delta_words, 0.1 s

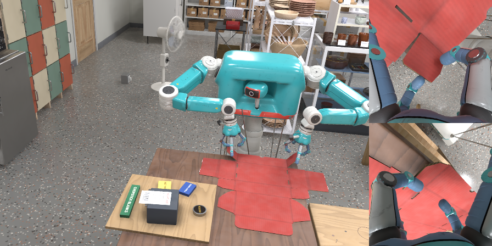R 277 878 1525, 20 98 -3, 96 -20 -18, 37, tips 0 -22 108, 96 0 108, 0 28 111, -91 0 113. L 565 880 1479, -20 98 3, -96 -20 18, 36, tips 0 27 112, 95 0 110, 0 -22 108, -96 0 108. Base. Camera 940, 2 45 90, 100 -4 0

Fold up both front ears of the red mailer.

R left 20 away 4 tipaway 0 close 1t500500501i500500500m500500500r496500497 L right 20 up 1 near 4 tipaway 0 close 4t500500500i501500499m500504501r500500500 B500500500
